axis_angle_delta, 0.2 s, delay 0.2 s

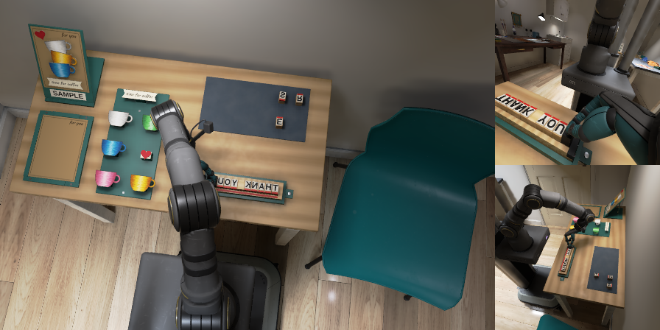R 377 40 865, 1 -53 -85, -100 0 -1, 0, tips 14 33 104, 14 42 105, 6 37 57. Base. Camera 122 -77 2068, 25 2 -97, 13 -99 1

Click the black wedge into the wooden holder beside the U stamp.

position: -0.1 0.0 -1.5; rotation: 0.54 0.83 0.16 0.2; gripper: 0.0; thumb: 0.3 3.0 -1.8; index: 0.7 -3.0 -2.0; middle: 0.0 0.0 -0.1
base: 0.0 0.0 0.0
